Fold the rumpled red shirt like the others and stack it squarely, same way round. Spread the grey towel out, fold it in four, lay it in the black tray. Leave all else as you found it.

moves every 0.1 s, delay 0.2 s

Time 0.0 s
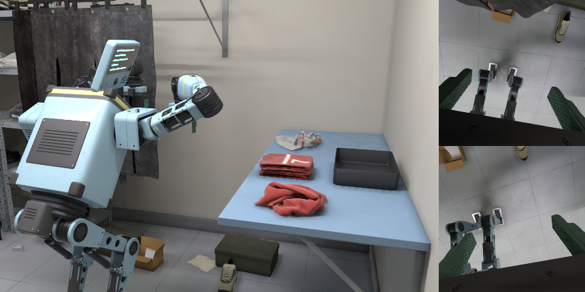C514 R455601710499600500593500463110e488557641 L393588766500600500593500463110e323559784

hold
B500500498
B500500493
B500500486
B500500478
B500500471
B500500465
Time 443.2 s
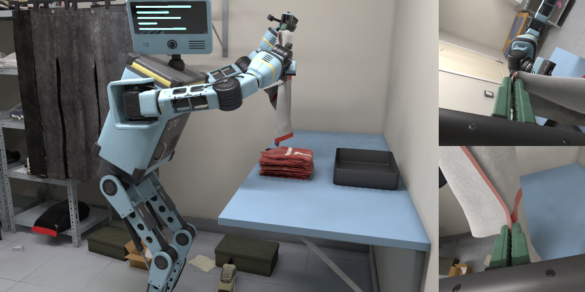C514 R570539703520547586597503476004e507545610 L570489719471524407490596528005e534533777

hold
hold
hold
hold
hold
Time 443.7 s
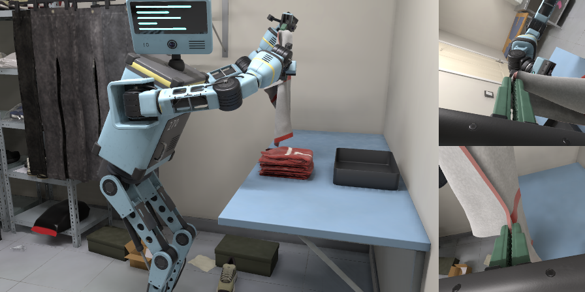C514 R570539703520547586597503476004e507545610 L570489719471524407490596528005e534533777

hold
hold
hold
hold
hold
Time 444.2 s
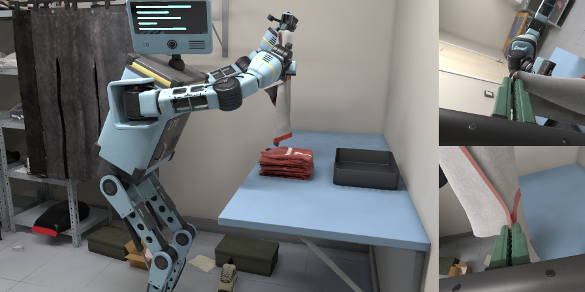C514 R570539703520547586597503476004e507545610 L570489719471524407490596528005e534533777

hold
hold
hold
hold
hold
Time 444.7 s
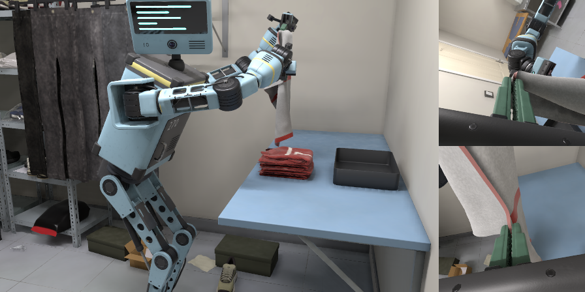C514 R570539703520547586597503476004e507545610 L570489719471524407490596528005e534533777

hold
hold
hold
hold
hold
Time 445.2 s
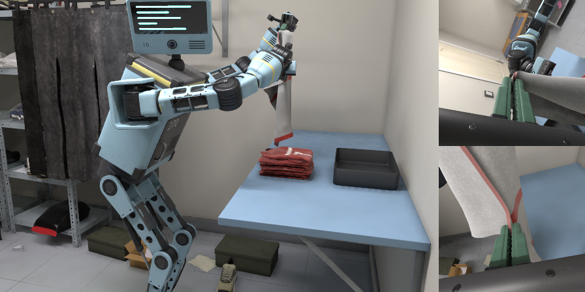C514 R570539703520547586597503476004e507545610 L570489719471524407490596528005e534533777

hold
hold
hold
hold
hold
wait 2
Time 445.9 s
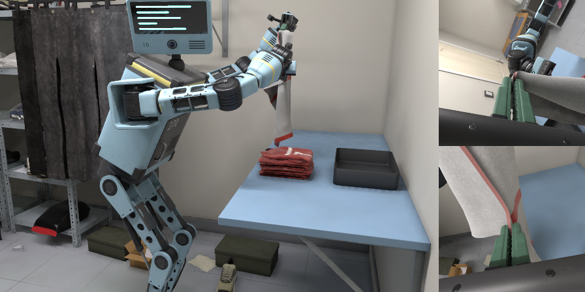C514 R570539703520547586597503476004e507545610 L570489719471524407490596528005e534533777

hold
hold
hold
hold
hold
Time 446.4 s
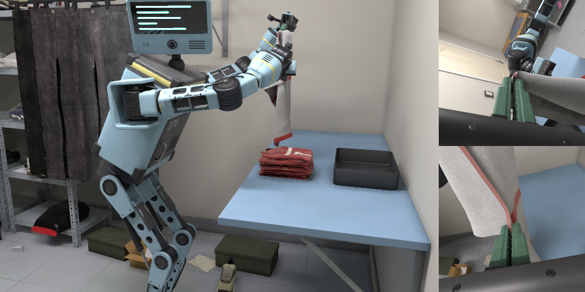C514 R570539703520547586597503476004e507545610 L570489719471524407490596528005e534533777

hold
hold
hold
hold
hold
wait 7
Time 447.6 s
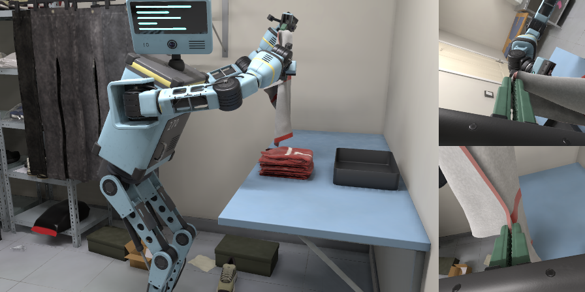C514 R570539703520547586597503476004e507545610 L570489719471524407490596528005e534533777

hold
hold
R499496497498502499500 L501496501500497500500
R498491494497504498500 L502493502501493499500
R497485490496507497500 L502489502501490499500
R497481487495509496500 L503487502501487499500e490493513
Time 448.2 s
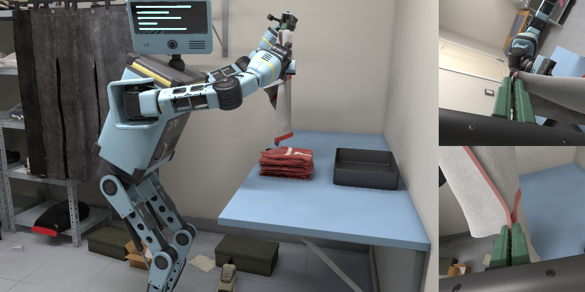C514 R570537702523549584596501473004e506543608 L570488720476525406489595528005e533532778

R497479485494509495500 L504488502502485500500
R497480484493509496500 L503488503502485500500
R498480484493509496500 L504490502501486500500
R498479484493509495500e489473491 L504491501501486500500
R498480483493509495500 L504493500502485501500
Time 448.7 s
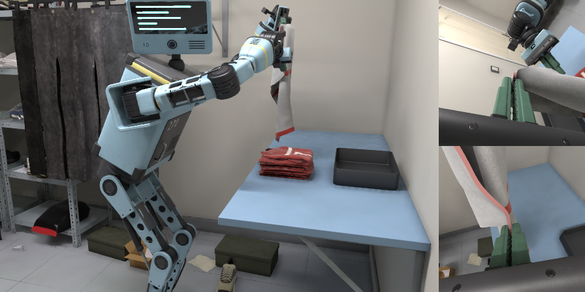C514 R568527694539555574591491459004e503534602 L572482721499527404482595527005e529530784

R497479482492509495500 L503493500502485501500
R497479482492508496500 L503494499501485501500
R497478482492508496500 L504495499501485501500
R498479481492509495500 L504495498501486502500
R498479480492509494500 L503495497501486502500
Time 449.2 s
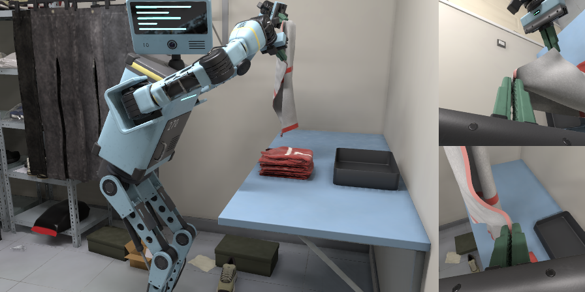C514 R567515684556561556581475446004e496519599 L574478720527531409473593524005e525528789

R497479480491508495500 L503496496500485502500e492494506
R496479480491507495500 L503497496500485502500
R497479480490507494500e486479500 L503499496500486502500
R498479479489507494500 L503500494501487501500
R498478478489508493500 L503500491500487501500
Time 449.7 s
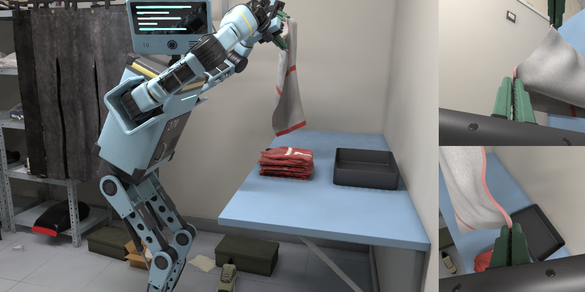C514 R565504673570562536569457441004e489508598 L576477718549533420464592516005e521524791

R498478478488508493500 L502500488500487502500
R498477478487507493500e491489504 L502499486500487502500
R498478477487507493500e494493503 L501499485500487502500
R498480476488506493500e495495500 L501500483499488502500
R496481476489506494500e496497498 L500500481499489501500e507492485
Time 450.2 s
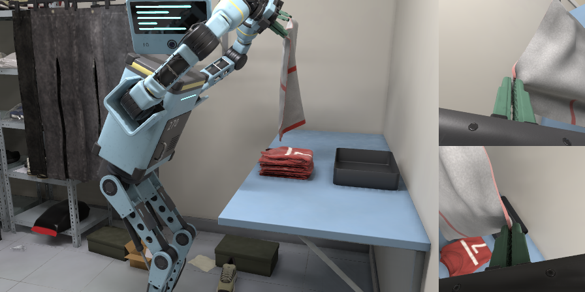C514 R564493662580558515555438444003e484501599 L577477713565535432459591508005e521521789

R495484475490505495500e498500495 L499500481500489501500e508492483
R495486474492504496500e498502491 L498500480500490501500
R495487472493504496500e496501488 L498500479500491501500e506490481
R493487472493503496500e492498485 L496500477500492501500e509492477
R492488471493503496500e489497483 L495500474500493501500
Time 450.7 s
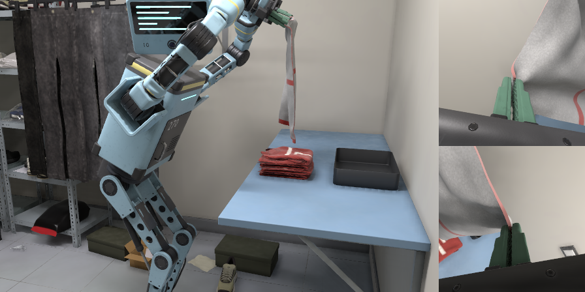C514 R562483647586550496543423453004e482500595 L577477701577537448456590498005e524515779

R492490469493503496500e488499481 L495501473500493502500
R492491467494502497500e491503479 L494500471500493502500
R491491466494501497500e495508479 L493499469499493501500
R491492465495501497500e494509478 L492500468499494500500
R491494465496501498500 L492501468500495501500
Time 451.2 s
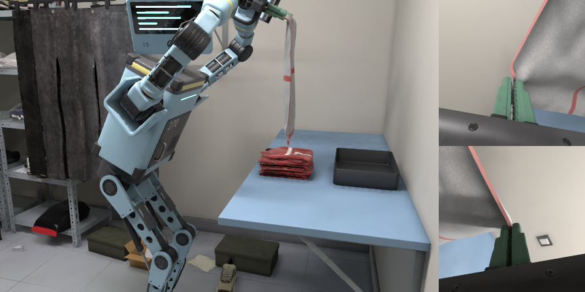C514 R557478632589544487536415461004e477500587 L574476688582539457454589493005e526509768

R492495472497501498500 L493499473500496501500
R494498479 L495500480500497500500
R497499489499500500500 L497500491
hold
L501500502
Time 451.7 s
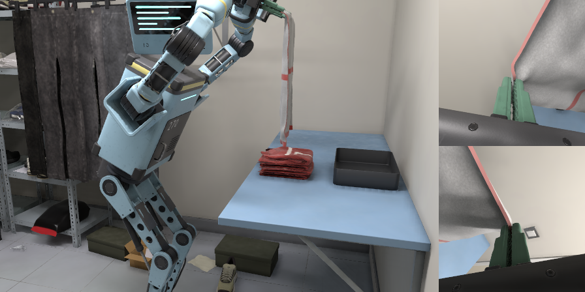C514 R553476616590540484533412466004e473504576 L570477673585539464455588489005e526503754

hold
hold
hold
hold
hold
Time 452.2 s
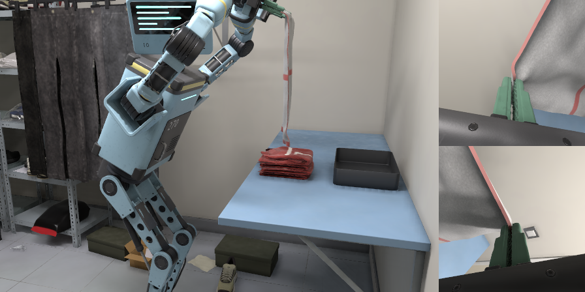C514 R553476617590540484533412466004e473504576 L570477673584539463454588489005e526503754

hold
L500500500
hold
hold
hold
